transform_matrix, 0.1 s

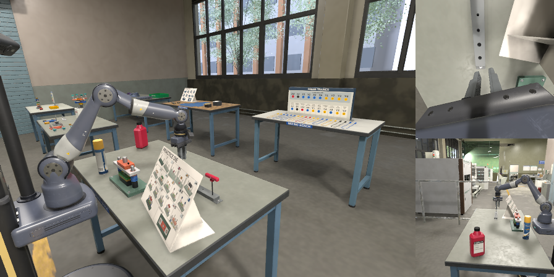R 576 -189 159, -1 1 -100, -96 -27 1, 20. Base. Camera -31 -1090 580, 63 72 -29, 75 -67 -4
matrix: 0.271 -0.962 -0.009 0.576 -0.962 -0.272 0.006 -0.189 -0.008 0.007 -1.000 0.159; gripper: 0.020
base: 0.000 0.000 0.000

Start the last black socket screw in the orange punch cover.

matrix: 0.395 -0.919 -0.004 0.586 -0.919 -0.395 0.000 -0.238 -0.001 0.004 -1.000 0.145
